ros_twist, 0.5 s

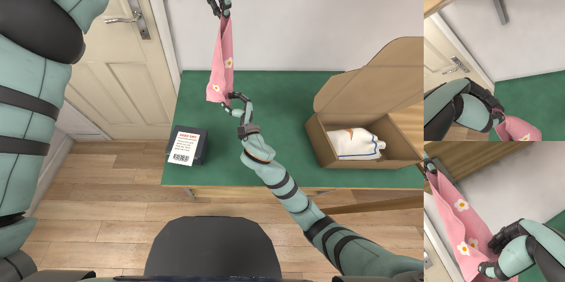R 537 -44 150, 65 76 -8, 75 -62 22, 24, tips 13 21 105, 18 58 105, 4 58 105. L 592 -21 357, 3 -29 -96, -83 -54 14, 0, tips 12 -36 103, 18 -45 104, 3 -44 104. Base. Camera 189 1 482, 50 1 -86, 2 -100 0

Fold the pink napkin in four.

right_twist: {linear: {x: 0.000, y: -0.001, z: -0.001}, angular: {x: 0.00, y: 0.00, z: 0.00}}
right_gripper: {position: 0.014}
right_thumb: {thumb_x: 0.000, thumb_y: 0.012, thumb_z: 0.000}
right_index: {index_x: 0.000, index_y: -0.008, index_z: 0.000}
right_middle: {middle_x: 0.000, middle_y: -0.010, middle_z: 0.000}
left_twist: {linear: {x: 0.000, y: 0.000, z: 0.000}, angular: {x: 0.00, y: 0.00, z: 0.00}}
left_gripper: {position: 0.000}
left_thumb: {thumb_x: 0.000, thumb_y: 0.000, thumb_z: 0.000}
left_index: {index_x: 0.000, index_y: 0.000, index_z: 0.000}
left_middle: {middle_x: 0.000, middle_y: 0.000, middle_z: 0.000}
cmd_vel: {linear: {x: 0.000, y: 0.000}, angular: {z: 0.000}}
